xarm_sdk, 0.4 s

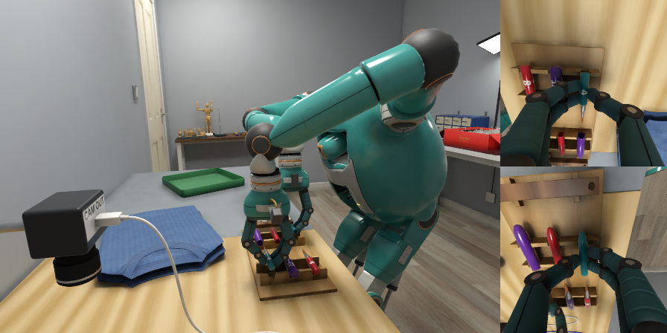R 412 229 53, 5 15 -99, -98 20 -2, 6, tips 0 -12 145, 12 11 147, -12 11 147. L 526 354 53, -1 0 -100, 98 -19 -1, 6, tips 0 12 145, 12 -11 146, -12 -11 146. Base. Camera 732 878 365, -31 -93 -21, -95 32 -4
right.set_servo_cartesian([412.0, 229.2, 53.0, -179.0, 9.0, -101.5])
right.set_gripper_position(40)
right.move_thumb(0.0, -11.6, 144.8)
right.move_index(11.5, 11.4, 146.5)
right.move_middle(-11.5, 11.5, 146.6)
left.set_servo_cartesian([526.5, 354.2, 52.7, -179.3, 0.2, 78.8])
left.set_gripper_position(41)
left.move_thumb(0.0, 12.2, 144.7)
left.move_index(11.5, -11.0, 146.0)
left.move_middle(-11.5, -10.9, 146.0)
base.move(0.0, 0.0, 0.0)

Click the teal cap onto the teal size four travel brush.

right.set_servo_cartesian([430.0, 193.3, 88.3, -154.7, 0.8, -98.0])
right.set_gripper_position(0)
right.move_thumb(0.0, 3.5, 137.3)
right.move_index(11.5, -0.6, 141.6)
right.move_middle(-11.5, -1.6, 141.1)
left.set_servo_cartesian([505.7, 312.3, 88.3, -161.1, 0.1, 82.0])
left.set_gripper_position(0)
left.move_thumb(0.0, -7.0, 135.0)
left.move_index(11.5, 3.0, 139.4)
left.move_middle(-11.5, 3.1, 139.3)
base.move(-0.2, 0.2, 0.0)
